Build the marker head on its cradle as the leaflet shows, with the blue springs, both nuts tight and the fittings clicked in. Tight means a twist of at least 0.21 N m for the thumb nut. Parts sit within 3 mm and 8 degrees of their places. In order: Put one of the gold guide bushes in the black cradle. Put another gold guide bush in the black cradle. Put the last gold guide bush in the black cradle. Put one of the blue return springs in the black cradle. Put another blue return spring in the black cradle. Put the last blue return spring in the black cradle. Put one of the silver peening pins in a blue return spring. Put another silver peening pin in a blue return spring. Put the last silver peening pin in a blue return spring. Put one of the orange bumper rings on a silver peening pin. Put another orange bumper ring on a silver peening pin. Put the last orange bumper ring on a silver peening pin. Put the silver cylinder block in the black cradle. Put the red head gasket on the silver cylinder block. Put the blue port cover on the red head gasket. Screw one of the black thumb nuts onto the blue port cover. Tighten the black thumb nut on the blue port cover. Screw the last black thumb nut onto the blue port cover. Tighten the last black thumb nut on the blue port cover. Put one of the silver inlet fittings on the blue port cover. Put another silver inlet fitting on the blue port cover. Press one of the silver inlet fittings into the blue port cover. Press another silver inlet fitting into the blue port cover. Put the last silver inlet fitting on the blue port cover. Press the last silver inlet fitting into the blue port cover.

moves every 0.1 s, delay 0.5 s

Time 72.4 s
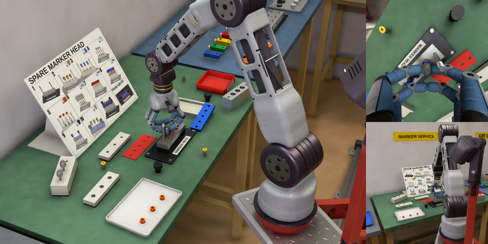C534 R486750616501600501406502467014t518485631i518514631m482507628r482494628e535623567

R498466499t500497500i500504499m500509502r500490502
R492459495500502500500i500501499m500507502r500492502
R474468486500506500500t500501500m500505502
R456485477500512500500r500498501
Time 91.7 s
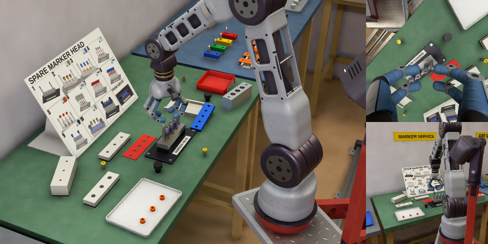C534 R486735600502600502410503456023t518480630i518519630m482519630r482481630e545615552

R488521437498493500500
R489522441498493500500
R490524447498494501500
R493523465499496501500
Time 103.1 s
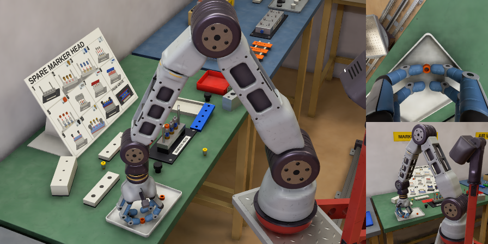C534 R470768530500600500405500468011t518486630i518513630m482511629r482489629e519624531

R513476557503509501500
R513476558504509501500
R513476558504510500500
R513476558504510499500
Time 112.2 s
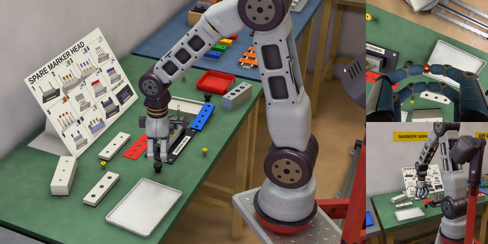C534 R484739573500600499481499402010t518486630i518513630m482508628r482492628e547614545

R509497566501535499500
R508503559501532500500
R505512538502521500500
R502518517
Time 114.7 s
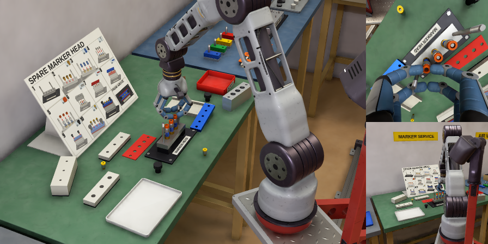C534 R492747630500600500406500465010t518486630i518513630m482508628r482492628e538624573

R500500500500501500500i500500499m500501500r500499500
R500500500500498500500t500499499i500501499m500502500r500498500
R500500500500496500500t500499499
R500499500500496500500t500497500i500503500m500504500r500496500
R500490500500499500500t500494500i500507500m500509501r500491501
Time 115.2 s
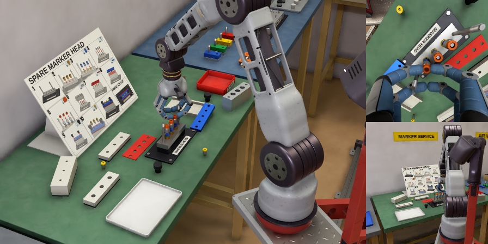C534 R492747630500600500406500467012t518486631i518514631m482508628r482492628e538624573

R501479501500503500500t500491501i500509501m500513502r500487502
R508472508500506500500t500490500i500511500m500514502r500486502
R518472517499510500500t500490500i500511500m500514501r500486501
R532483531499517500500t500491502i500510502m500512502r500489502
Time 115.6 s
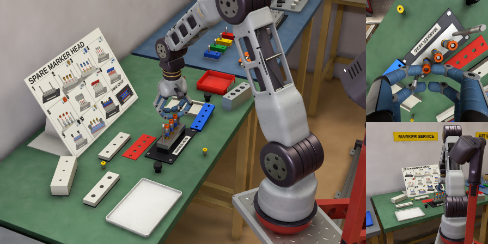C534 R492747630500600500407500463015t518484630i518515630m482510628r482490628e538624573

R544497541500523500500t500495502i500506502
R550507547500527499500i500503501r500496501
R551508548500527499500
R551508549500527499500
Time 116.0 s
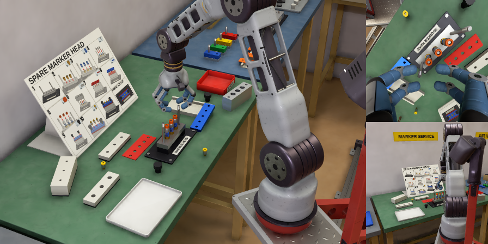C534 R496737633500600500404500470039t518472630i518527631m482525630r482475630e543621570

R552507548501527499500
R551508548501527499500
R550509547501527499500
R549511546501527500500
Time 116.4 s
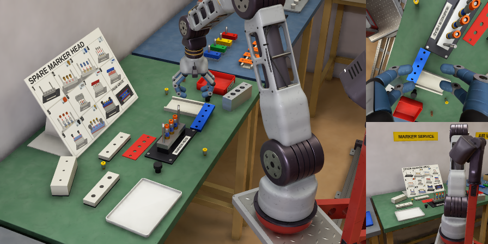C534 R515737651500600499400500506050t518467632i518533632m482533632r482468632e549623579

R544513541501525500500
R530516528501516499500
R514518514500506499500
R504514505
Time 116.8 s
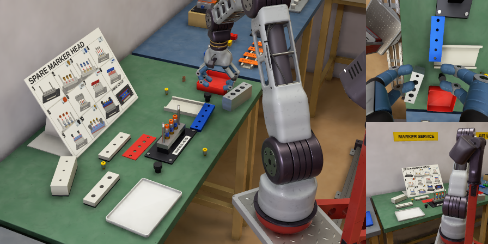C534 R537740671500600499410500543050t518467632i518533632m482533632r482467632e556630592

R502508502501500500500
R501503501
hold
hold
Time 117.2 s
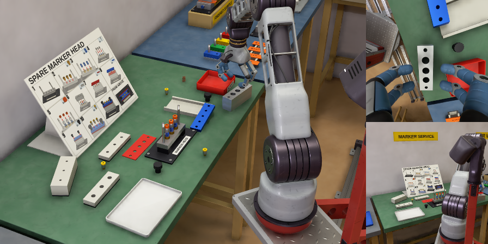C534 R550747683500600499423500564050t518467632i518533632m482533632r482467632e561637602

hold
R502511500
R504521500
R503523500
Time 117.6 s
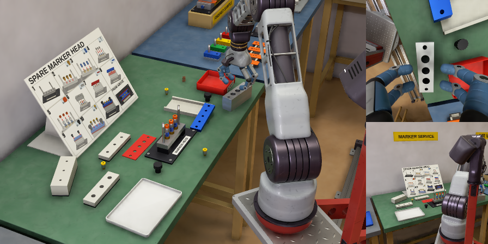C534 R551749683500600500423500564050t518467632i518533632m482533632r482467632e562637603

R502518501
R501517501
R500515500
R499509500
hold
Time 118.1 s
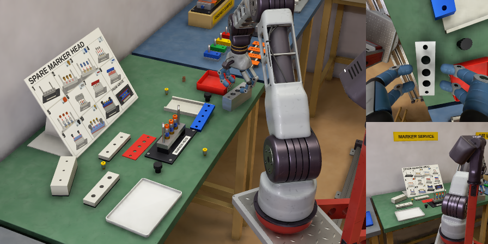C534 R552755683500600500423500564050t518467632i518533632m482533632r482467632e562640606

hold
hold
Rt500504498i500497498m500496499r500504499
Rt500507498i500493498m500493499r500507499
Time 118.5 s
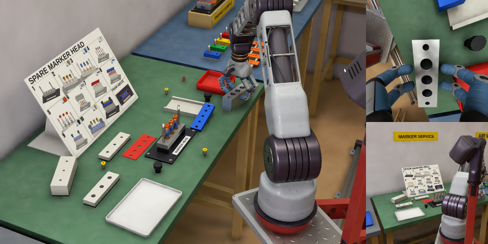C534 R552761684500600500423500564050t518467632i518533632m482533632r482467632e561642608

Rt500510499i500490499m500490499r500510499
Rt500503499i500495499m500496499r500505499
R500500500t500505497i500491496m500491496r500510496
Rt500510495i500484492m500484492r500517492
Rt500513494i500480490m500480490r500520489
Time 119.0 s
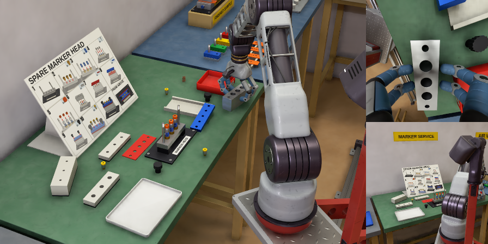C534 R552761684500600500423500564043t518471631i518530631m482530631r482470631e561642608

Rt500512495i500481491r500519490
R500494500r500519491
R500485500
R496474495
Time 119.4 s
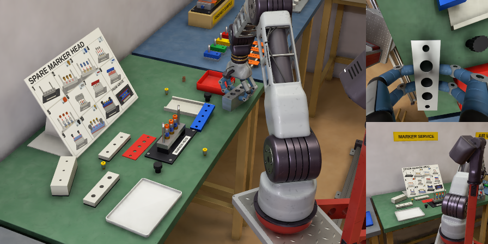C534 R552761684500600500423500564035t518474630i518525630m482525630r482474630e561642608

R488468487500499500500
R478466477500498500500
R471471469500496500500
R466475463500496500500
R465477462499496500500
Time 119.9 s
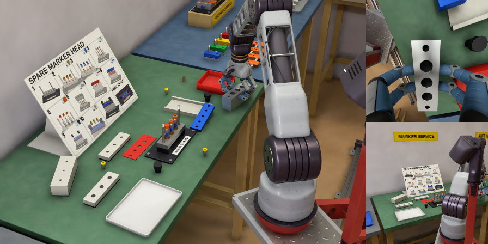C534 R552758683500600500423500564034t518475630i518525629m482525630r482475630e562640606

R465477462499496500500
R465477462500496500500
R464477462500496500500
R465477462499496500500
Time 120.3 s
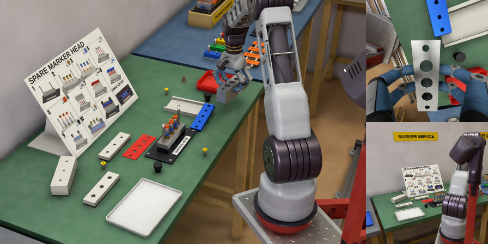C534 R542746673500600500421500561034t518475630i518525629m482525630r482475630e557631594

R465478462499495500500
R465477462500495500500
R465477462500496500500
R465477462499496501500
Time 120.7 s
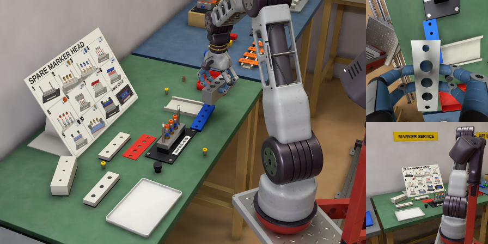C534 R527737657500600501417500556034t518475630i518525629m482525630r482475630e553623580

R465478462499496501500
R465478463500496500500
R467486465500496500500
R471499470499497500500
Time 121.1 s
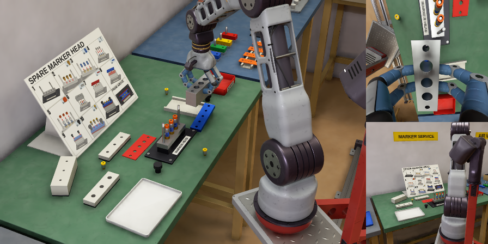C534 R512729642501600501414500551034t518475630i518525629m482525630r482475630e551618568

R480513479499498500500
R490519490
R498518497t500512494m500482492
R500511500
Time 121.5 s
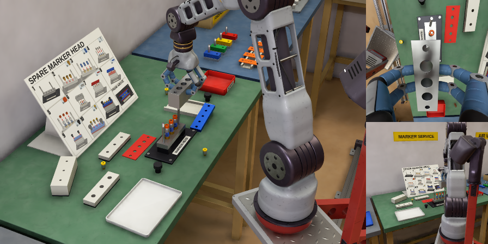C534 R498720626501600501411500546034t518475630i518525629m482525630r482475630e550616558

R501504501
hold
R500499500
hold
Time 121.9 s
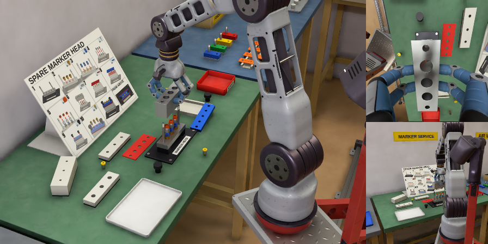C534 R491726618501600500410501543034t518475630i518525629m482525630r482475630e546617559

hold
R500501500500499500500
R500504500499499501500
R500507500
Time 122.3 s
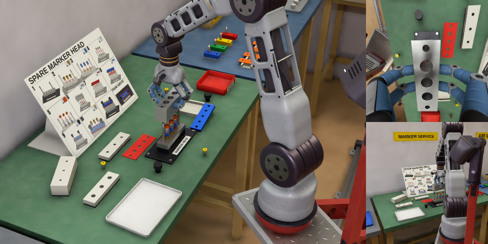C534 R491729619501600500410501544034t518475630i518525629m482525630r482475630e546617560

R500508500500500500500
R500512500
R500516500
R500519500
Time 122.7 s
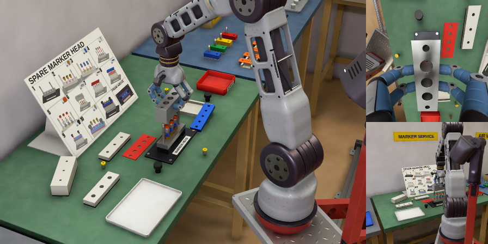C534 R491730618500600499410500543034t518475630i518525629m482525630r482475630e545617560

R500520500
R500520500
R500520500
R499516500
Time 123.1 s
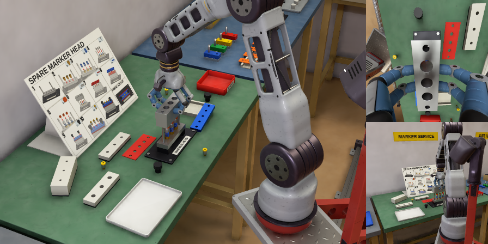C534 R491735619500600499410501543034t518475630i518525629m482525630r482475630e543618562

R499511500
R500508500
R500507500
R500504500
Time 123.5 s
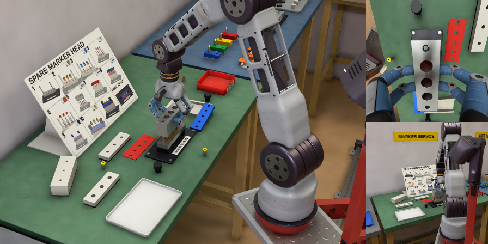C534 R491745619500600499410501543034t518475630i518525629m482525630r482475630e540621566

Ri500482492m500483493r500518492
hold
hold
R500500500t500506497i500490497m500491497r500510497
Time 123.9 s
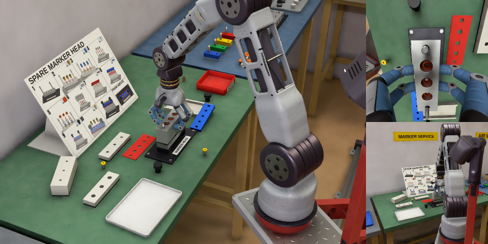C534 R491749619500600499410500543034t518475630i518525629m482525630r482475630e538622568

Rt500499500i500499500m500499500r500501500
Ri500501500m500501500r500499500
R500500500
Rt500499500
Ri500501500m500501500r500500499
Rt500495501i500505500m500505500r500496500
Rt500491504i500510505m500510504r500491504
Rt500493505i500508506m500508506r500491506
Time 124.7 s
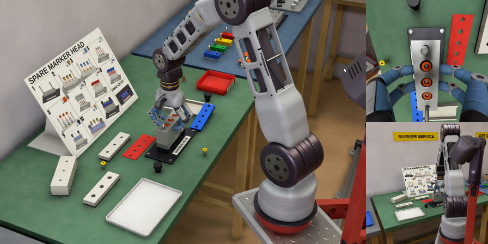C534 R491750619500600499410500543039t518472630i518527630m482527630r482472630e538622568

Rr500495505
Rm500501502r500499502
hold
R500495500
R500487500
R499476500
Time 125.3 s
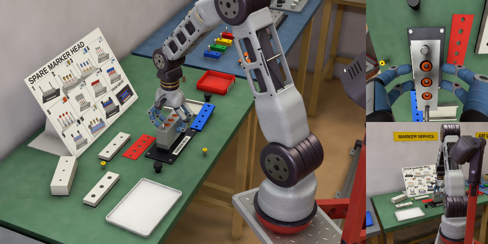C534 R491750619500600499410500543056t518464635i518536636m482536636r482463636e537622569

R497465500
R488464500
R472471500500501500500
R458485499500503500500
R452497498500503500500
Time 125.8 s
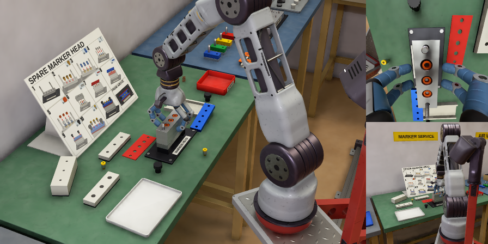C534 R491746619500600499410501543056t518464636i518536636m482536636r482464636e540621566

R456513499500502500500
R466529499500502500500
R479541500
R491547500
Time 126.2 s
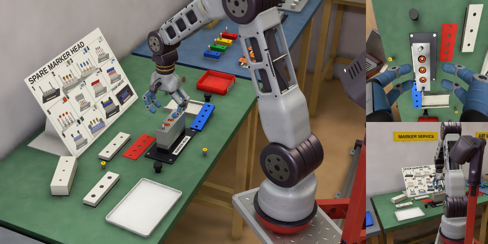C534 R483733619500600500410500544056t518464636i518536636m482536636r482464636e539620563

R498542500
R501531499501500501500
R500519500
R501511500
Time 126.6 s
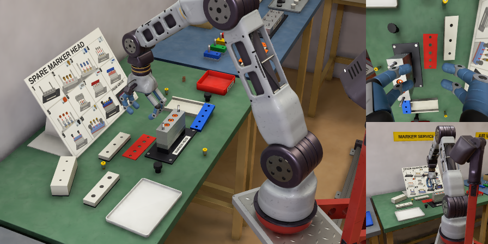C534 R467741618501600499412501547056t518464636i518536636m482536636r482464636e526627569

R501506500
hold
hold
R500500500
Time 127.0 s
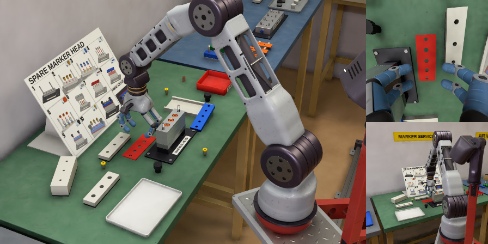C534 R465756618500600500412500547056t518464636i518536636m482536636r482464636e521632573

hold
R500501505502500501500
R500502514505500503500r500499500
R500503522508499505500
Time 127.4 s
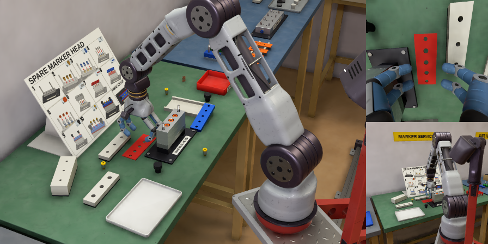C534 R465758618500600500412500547056t518464636i518536636m482536636r482465636e520633573

R499504526509499505500
R499504526510499505500
R499505525510500505500
R500506520508500505500
R500508513505500503500
R500508507503500501500
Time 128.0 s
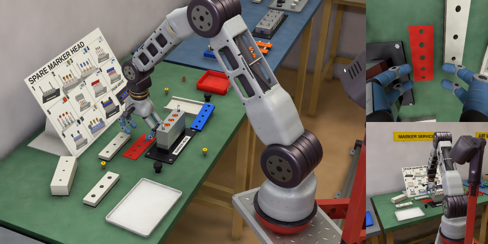C534 R465759625496600508411492546056t518464636i518536636m482536636r482464636e521633575

R499508503
R500507501
R500505500
R500503500
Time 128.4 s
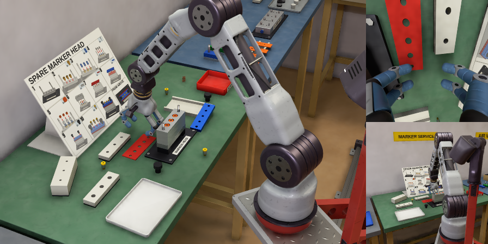C534 R465761634489597519412481544056t518464636i518536636m482536636r482464636e521634577

Rt500499501
hold
hold
R500502501501499500500t500498502
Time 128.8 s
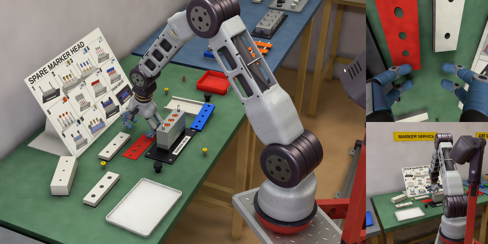C534 R465764636489597521412481544056t518465635i518536636m482536636r482464636e520635578

R499502503501497501500
R499502506500495501500
R498502510500494500500
R498502513500492500500t500497502
R498502515501491500500
R498502517501491500500
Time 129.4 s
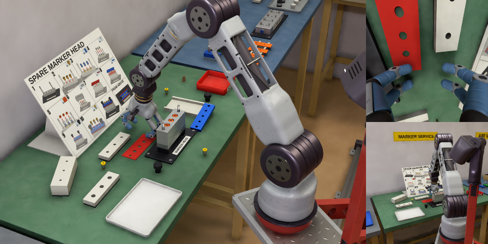C534 R465764636489597521412481543055t518465635i518536636m482536636r482464636e520635578

R498502518500491500500
R498502519500491501500
R498502519500491501500
R498502519501492501500
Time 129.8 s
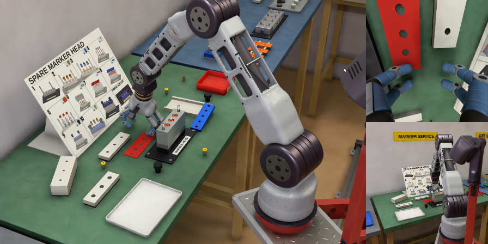C534 R464764640487597520408481534056t518465636i518536636m482536636r482464636e521637581

R498502519501494500500
R499502516500495500500
R499502514500496501500
R500502509500497501500
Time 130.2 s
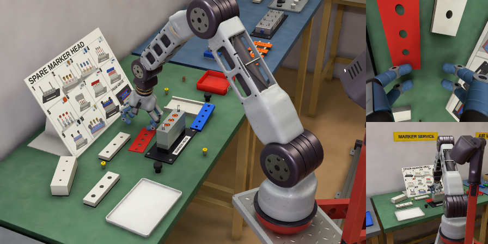C534 R463764647484597518404481522056t518464636i518536636m482536636r482464636e521640586

R499502504
hold
hold
R500502500
